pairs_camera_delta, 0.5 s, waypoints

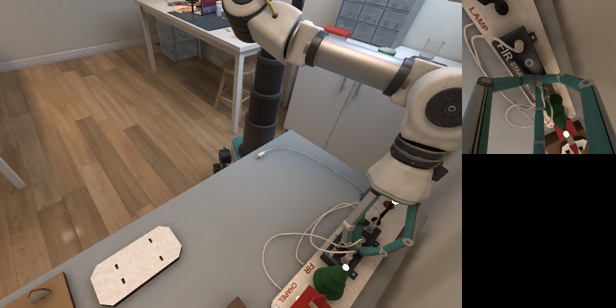R 247 179 440, -10 85 52, -24 49 -84, 10, tips 0 -12 198, 9 6 199, -9 6 199. Base. Camera 473, 5 -72 -70

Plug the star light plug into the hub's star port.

position x=+1 y=-2 z=+0 grip=+15 thumb thumb_x=+0 thumb_y=-7 thumb_z=+2 index index_x=+8 index_y=+4 index_z=+1 middle middle_x=-8 middle_y=+3 middle_z=+1 | base forward=+0 left=+0 turn_left=+0.0
